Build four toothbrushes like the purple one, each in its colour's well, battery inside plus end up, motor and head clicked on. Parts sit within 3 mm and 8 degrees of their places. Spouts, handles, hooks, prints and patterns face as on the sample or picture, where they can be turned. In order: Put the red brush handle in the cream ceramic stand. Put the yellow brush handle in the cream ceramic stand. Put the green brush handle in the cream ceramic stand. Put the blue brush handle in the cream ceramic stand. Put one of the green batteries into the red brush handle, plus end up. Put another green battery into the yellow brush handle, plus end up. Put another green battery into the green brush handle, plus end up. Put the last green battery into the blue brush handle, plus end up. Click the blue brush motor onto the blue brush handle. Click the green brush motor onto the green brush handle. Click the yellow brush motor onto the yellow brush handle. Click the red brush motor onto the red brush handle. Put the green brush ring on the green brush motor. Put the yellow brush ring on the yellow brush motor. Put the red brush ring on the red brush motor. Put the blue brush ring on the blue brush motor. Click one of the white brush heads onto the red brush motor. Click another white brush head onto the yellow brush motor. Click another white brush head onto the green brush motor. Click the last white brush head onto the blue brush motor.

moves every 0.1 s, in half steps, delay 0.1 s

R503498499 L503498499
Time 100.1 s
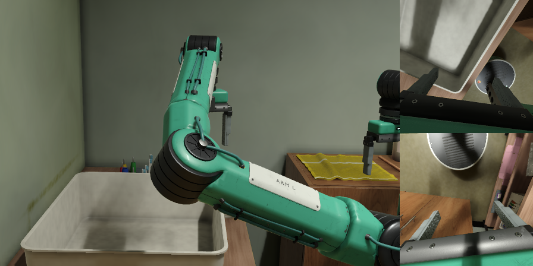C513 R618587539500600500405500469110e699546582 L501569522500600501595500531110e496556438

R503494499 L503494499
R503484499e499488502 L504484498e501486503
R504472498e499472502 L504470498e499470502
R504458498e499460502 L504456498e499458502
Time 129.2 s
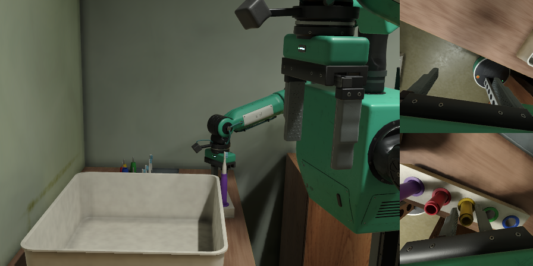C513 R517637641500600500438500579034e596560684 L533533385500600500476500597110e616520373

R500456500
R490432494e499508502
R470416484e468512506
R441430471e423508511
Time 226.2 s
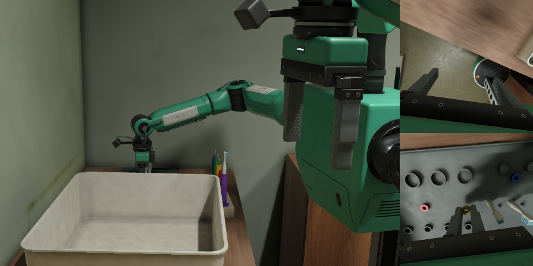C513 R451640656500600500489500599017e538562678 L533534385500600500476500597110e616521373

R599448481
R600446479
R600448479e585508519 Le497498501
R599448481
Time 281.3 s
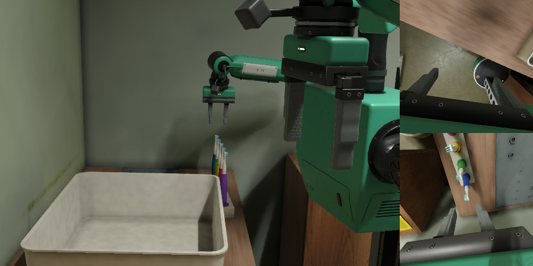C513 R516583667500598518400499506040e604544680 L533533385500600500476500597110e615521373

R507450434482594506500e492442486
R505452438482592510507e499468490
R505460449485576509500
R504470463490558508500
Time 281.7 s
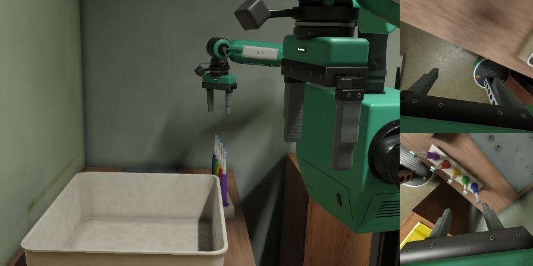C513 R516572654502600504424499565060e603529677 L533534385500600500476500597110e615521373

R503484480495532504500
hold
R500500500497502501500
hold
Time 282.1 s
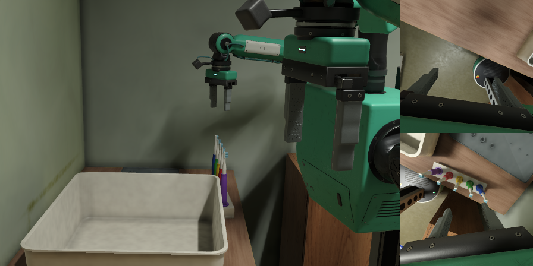C513 R516570650500600501438500579060e604527676 L533534385500600500476500597110e616521373

hold
hold
hold
hold
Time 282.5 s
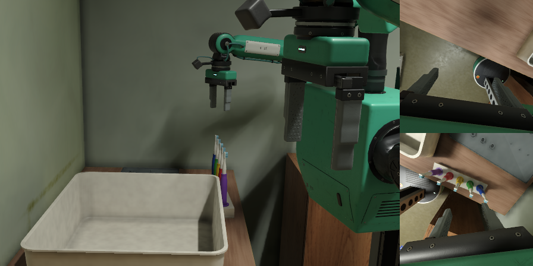C513 R516570650500600500439500579060e604527676 L533534385500600500476500597110e616521373

hold
hold
hold
hold
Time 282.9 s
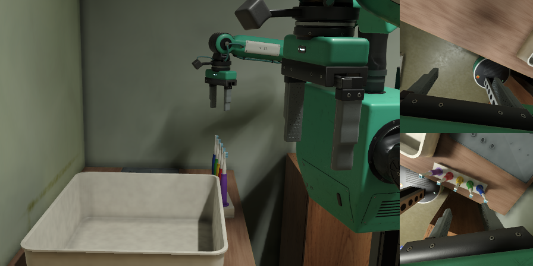C513 R516570650500600500438500579060e604527676 L533534385500600500476500597110e616521373

done
